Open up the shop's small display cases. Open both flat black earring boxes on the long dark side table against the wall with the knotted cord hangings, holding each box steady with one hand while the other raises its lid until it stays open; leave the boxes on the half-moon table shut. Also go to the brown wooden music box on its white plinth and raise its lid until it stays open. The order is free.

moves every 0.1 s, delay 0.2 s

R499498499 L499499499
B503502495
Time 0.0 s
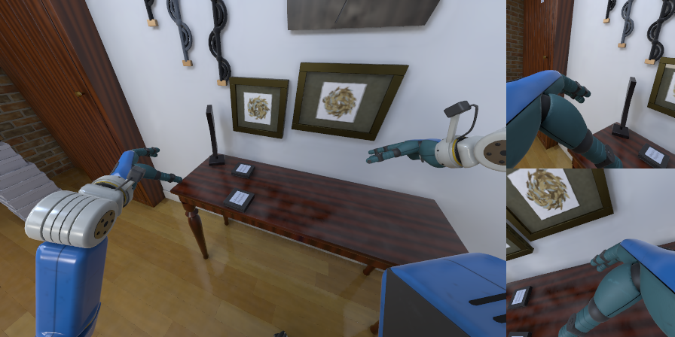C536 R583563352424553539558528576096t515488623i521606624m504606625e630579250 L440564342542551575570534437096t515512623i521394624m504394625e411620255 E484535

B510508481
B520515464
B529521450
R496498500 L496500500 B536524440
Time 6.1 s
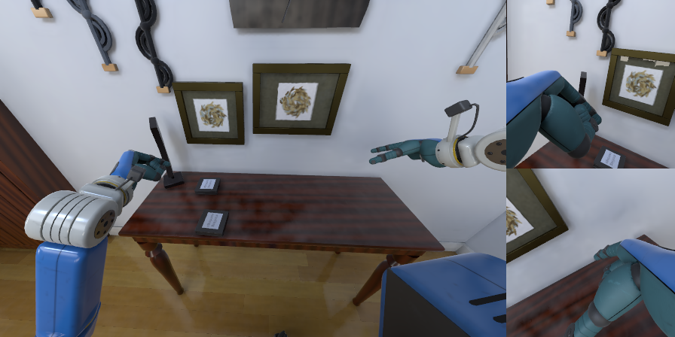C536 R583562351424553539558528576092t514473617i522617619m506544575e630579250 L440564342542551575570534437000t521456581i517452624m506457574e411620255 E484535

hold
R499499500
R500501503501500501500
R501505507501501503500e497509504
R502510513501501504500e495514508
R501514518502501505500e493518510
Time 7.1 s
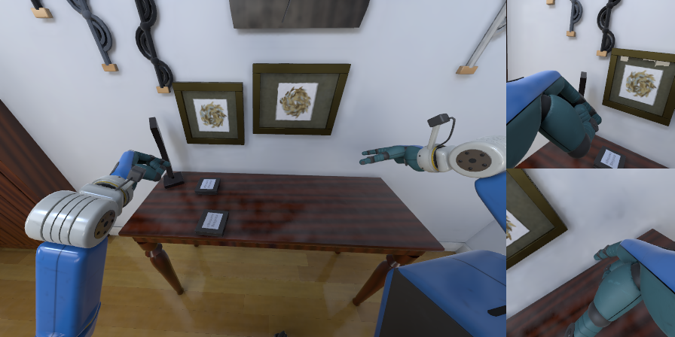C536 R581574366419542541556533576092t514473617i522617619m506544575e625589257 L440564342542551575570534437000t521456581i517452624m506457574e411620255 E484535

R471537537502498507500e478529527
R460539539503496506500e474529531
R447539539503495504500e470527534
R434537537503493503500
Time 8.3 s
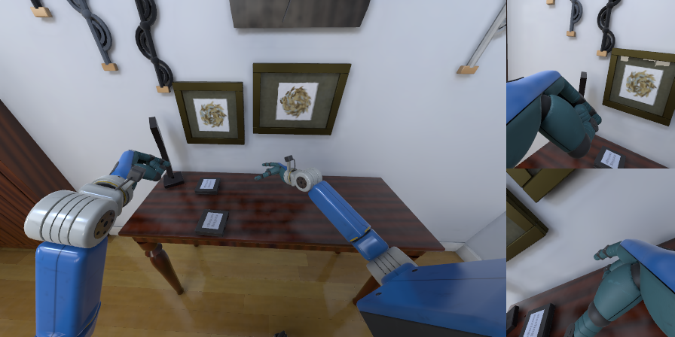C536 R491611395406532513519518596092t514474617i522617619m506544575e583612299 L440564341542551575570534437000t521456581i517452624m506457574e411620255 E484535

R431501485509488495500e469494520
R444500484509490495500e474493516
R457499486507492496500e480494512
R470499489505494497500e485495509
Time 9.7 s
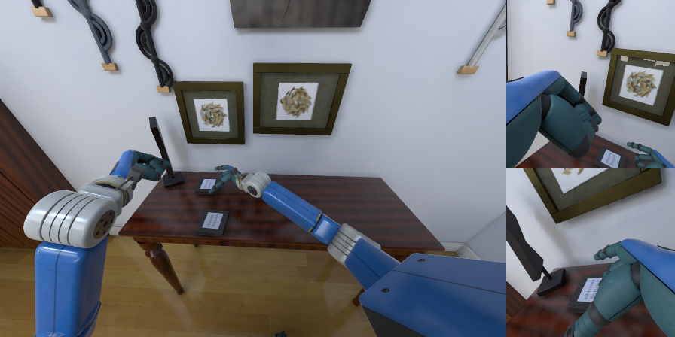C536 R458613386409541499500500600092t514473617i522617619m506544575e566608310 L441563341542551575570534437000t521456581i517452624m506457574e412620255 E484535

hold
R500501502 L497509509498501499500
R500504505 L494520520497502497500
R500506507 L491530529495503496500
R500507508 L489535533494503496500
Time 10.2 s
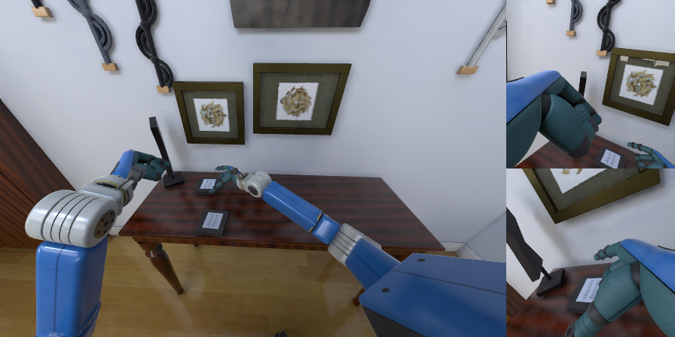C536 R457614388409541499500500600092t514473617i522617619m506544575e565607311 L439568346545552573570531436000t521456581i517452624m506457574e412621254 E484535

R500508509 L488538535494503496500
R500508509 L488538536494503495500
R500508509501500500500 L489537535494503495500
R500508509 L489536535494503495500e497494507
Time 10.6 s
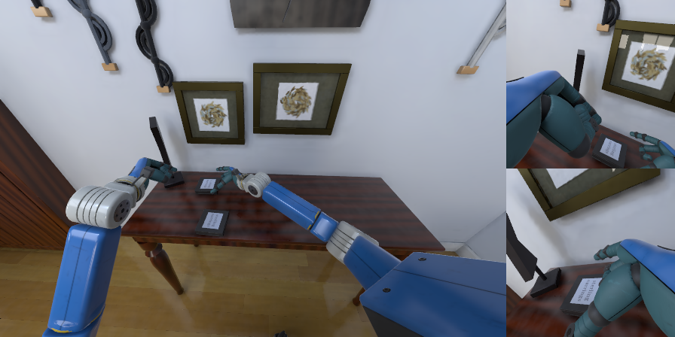C536 R457618391409541499499500600092t514473617i522617619m506544575e564606312 L435585361552555566568520430000t521456581i517452624m506457574e413622253 E484535

R500508509 L489536535494503496500
R500508508 L489537535494504496500
R501508508 L489538535494504495500
R501508509 L489538534494503495500
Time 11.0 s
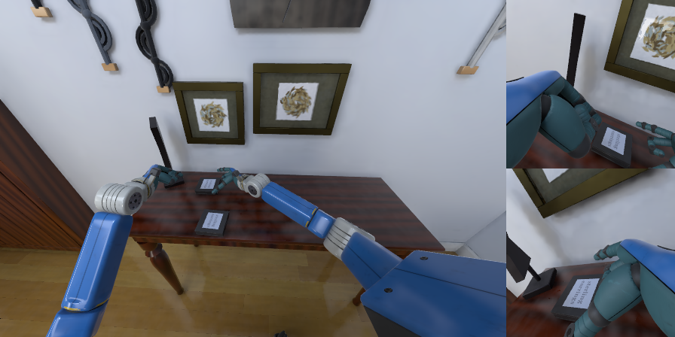C536 R457622396409541500499500600092t514473617i522617619m506544575e562604314 L430602376559557557565508425000t521456581i517452624m506457574e412619257 E484535

R501508509 L490540532496502497500
R500508508 L492539528
R500505506 L495533520
R501502504 L497522512
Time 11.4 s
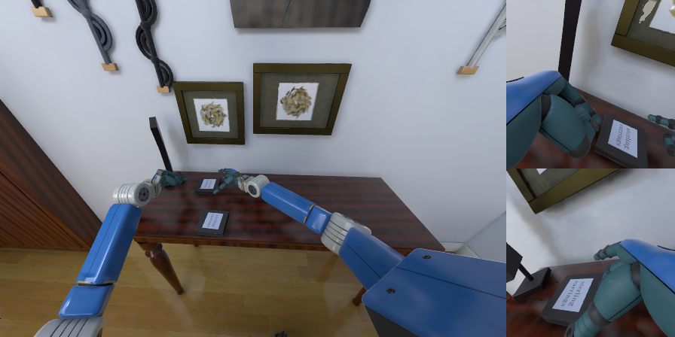C536 R457626399409541500499500600092t514473617i522617619m506544575e560601316 L426617388564557552563500422000t521456581i517452624m506457574e413614264 E484535

R501500502 L498511505
L500501501
hold
hold
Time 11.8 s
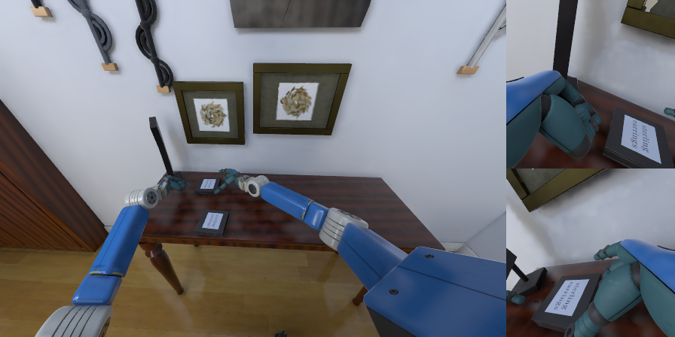C536 R458628401409541500499500600092t514473617i522617619m506544575e559599318 L424626393564557552563500422000t521456581i517452624m506457574e414613266 E484535

R500498498
hold
L500497499
L501496499
hold
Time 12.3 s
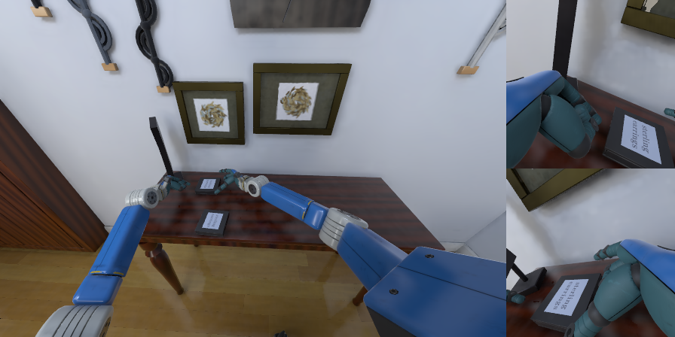C536 R458628401409541500499500600092t514473617i522617619m506544575e559599318 L425626393564557552563500422000t521456581i517452624m506457574e414613266 E484535

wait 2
R500499499 L501499499
R499501499500500501500 L502501499
R498502499 L503503499
R497503499 L504504499
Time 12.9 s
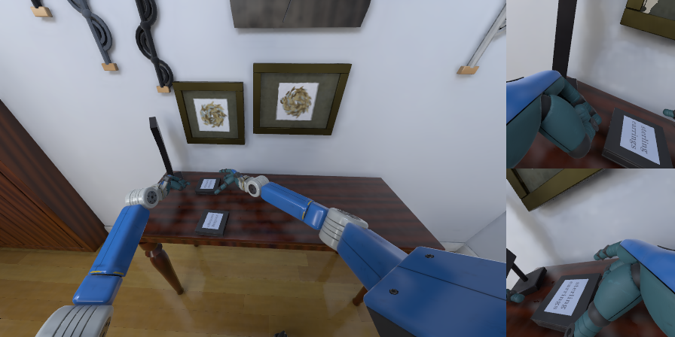C536 R457629401409540500499500600092t514473617i522617619m506544575e559599318 L425626393564557552563500422000t521456581i517452624m506457574e414613266 E484535

R497503499 L504503499
R498503499 L504503499
R498503499 L503503500
R499503498500501500500 L503503500
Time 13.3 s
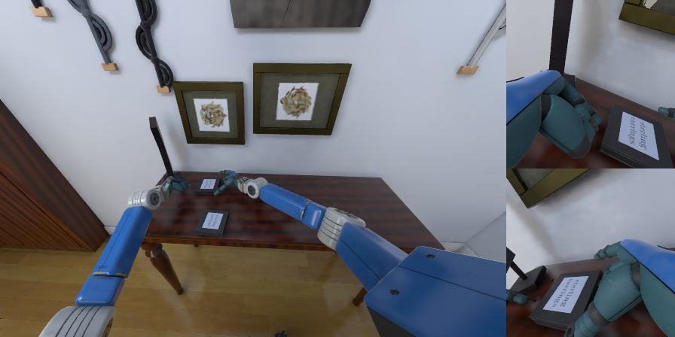C536 R456631401408540500499500600092t514473617i522617619m506544575e557599318 L427628393564557552563500422000t521456581i517452624m506457574e416614266 E484535

R499504498 L502504499
R499504498e498495504 L502504499
R499502499e499493505 L501504499
R501503499e499495503 L501504499
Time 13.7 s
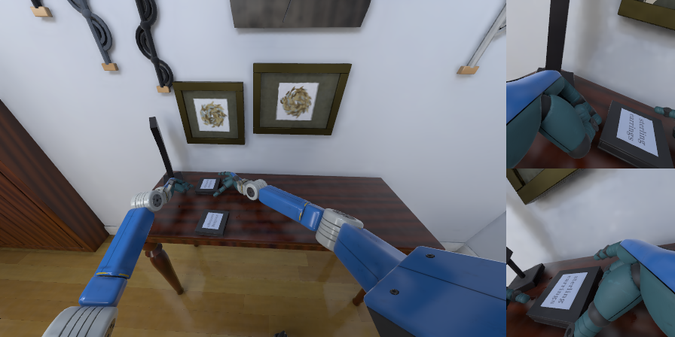C536 R456633401408540500500500600092t514473617i522617619m506544575e556599318 L428630393564557552563500422000t521456581i517452624m506457574e416614266 E484535

R500504498e497496502 L501504499
R500503498e497496503 L501504499
R499503498e497497503 L501505499
R500503499e497498502 L500504499
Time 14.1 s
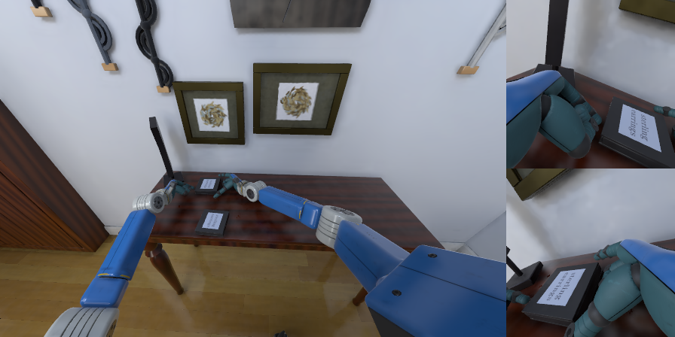C536 R456635401408540500500500600092t514473617i522617619m506544575e556597319 L428632393564557552563501422000t521456581i517452624m506457574e417615266 E484535

R501502498e498499501 L500502499
R500497498e500499500 L500498499
R500497498
hold
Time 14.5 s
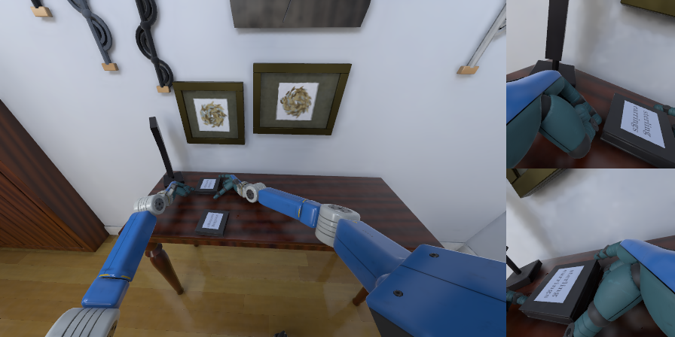C536 R456636402408540500500500600092t515473617i522617619m506544574e555597320 L428634393564557552563500422000t521456581i517452624m506457574e417615266 E484535

hold
hold
hold
R501496498t501514506i493488505 L504496500
R501494498500499499500 L507493500
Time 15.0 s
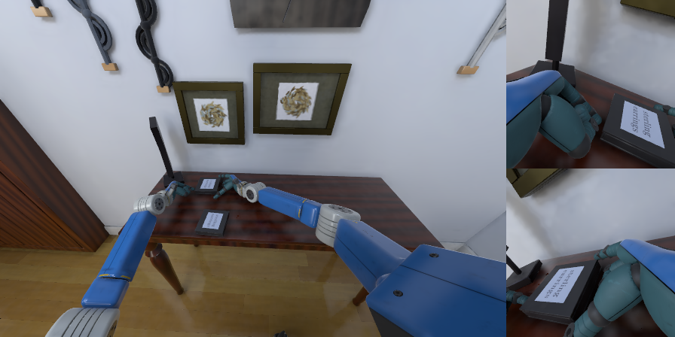C536 R456636402408540500500500600092t514473617i522617619m506544574e556597320 L428634393564557552563500422000t521456581i517452624m506457574e417615266 E484535

L506494499499499500500
Rt500505502 Li499496502
Rt500504501 L500499499500500500500
Rt500504501i500497501
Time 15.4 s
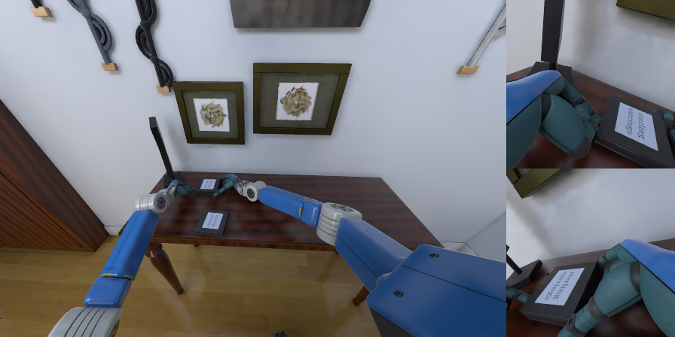C536 R456635402409541499499500600075t515485622i515608623m506544574e556596320 L430632393563558552564500423000t521456581i517449625m506457574e418615266 E484535

Ri500496501 Li500501500
Rt500504502 Li500501500
R500497498t500505502 Li500503499
Ri500497501 Li501504499
Li501504499
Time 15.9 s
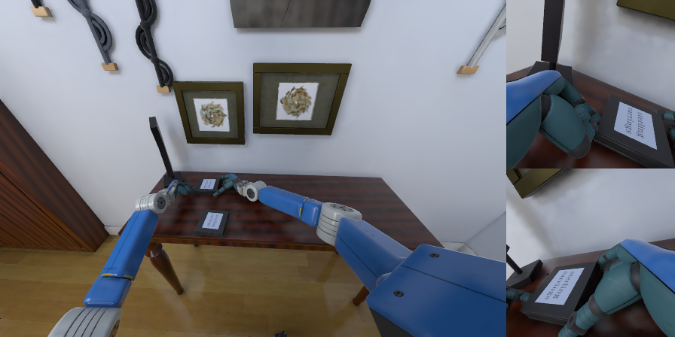C536 R456635402409541499499500600073t515487622i515606623m506544574e556596320 L430632393563557552563500423000t521456581i517448626m506457574e418615266 E484535

Rt501503500 Li501504499
Li500504499
Rt501502501i500497501
Rt501501501i501495501
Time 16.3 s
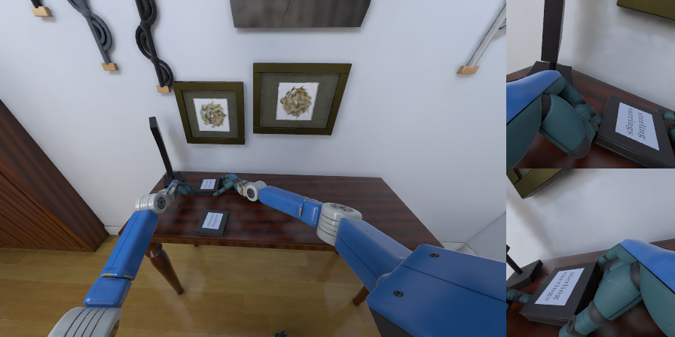C536 R456635401409541499499500600070t515489623i515605623m506544574e556596320 L430632393563558552563500423000t521456581i518453624m506457574e418615266 E484535

Ri501494502
Rt501502501i501494502
Ri500493502
Ri500492502
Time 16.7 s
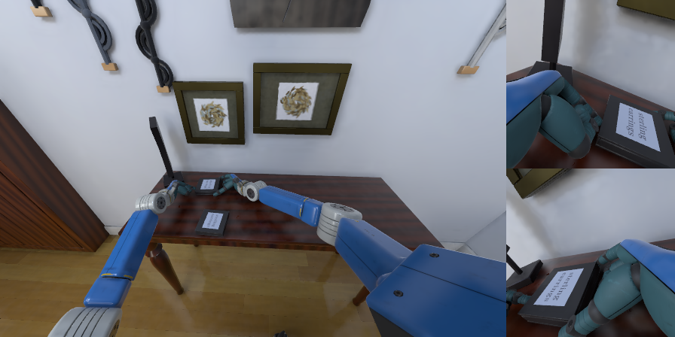C536 R456635401409541499499500600072t515486622i516603624m506544574e556596320 L429632393563558552564500423000t521456581i518455624m506457574e418615266 E484535

Rt501505502i500492502 Li500499500
Ri500492502
Rt501506502i500491502
Rt501507502i500491502
Rt501507502i500490502
Rt500508502i500490502 Li499495502
Ri500490502
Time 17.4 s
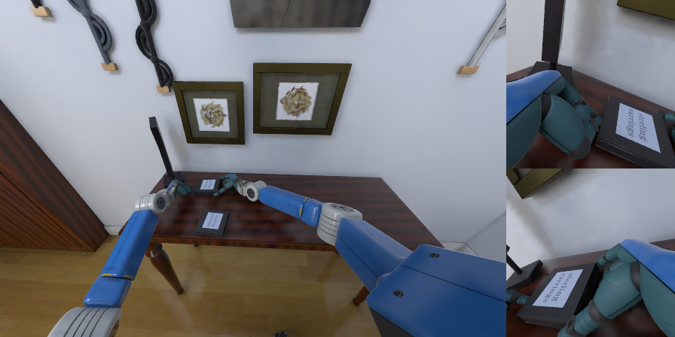C536 R456635402409541499499500600072t515486622i515600625m506544574e556596320 L429632393563558552563500423000t521457581i518455623m506457574e418615266 E484535

Li499497501
Rt501508503i501490502 Li499497501
hold
Rt501509503
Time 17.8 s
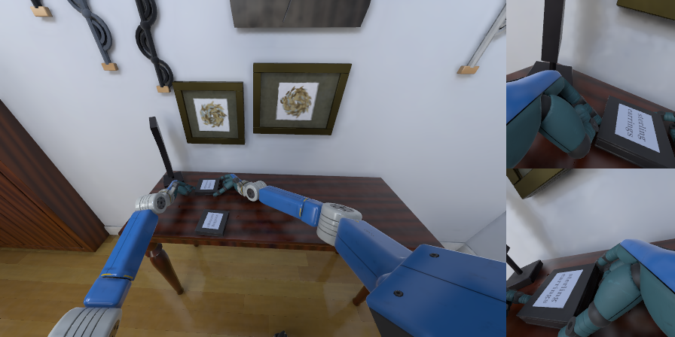C536 R456635402409541499499500600071t515486622i515599625m506544574e556596320 L430632393563558552563500423000t521456581i517452625m506457574e418615266 E484535

hold
Rt500511503 Li500501500
hold
Rt500512503
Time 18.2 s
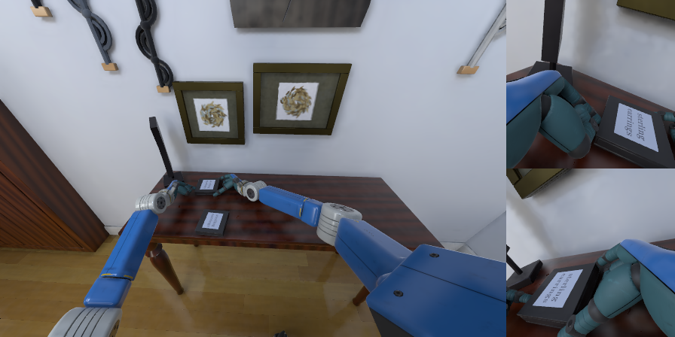C536 R456635402409541499499500600072t515485622i516599625m506544574e556596320 L429632393563558552563500423000t521456581i517450625m506457574e418615266 E484535

Li500501500
hold
hold
Rt500511503 L502497496500498499500i500501500
L503495493501496499500
